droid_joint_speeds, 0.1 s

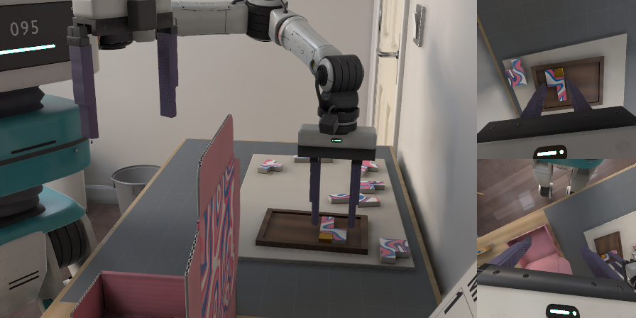R joints 114 11 -86 95 -66 96 -95, 372 12 282, 0 0 -100, 0 100 0, 128. L joints 92 57 -105 89 -89 77 -29, 495 355 48, 0 0 -100, -87 -49 0, 52. Torso joints 349. Base. Camera 1004 -509 491, -61 72 -32, 77 64 0

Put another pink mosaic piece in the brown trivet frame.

[0.00, 0.00, 0.00, 0.00, 0.00, 0.00, 0.00, 0.00, 0.12, 0.66, 0.04, 0.39, -0.06, 0.14, -0.17, 0.28, 0.000, 0.000, 0.000, 0.00]
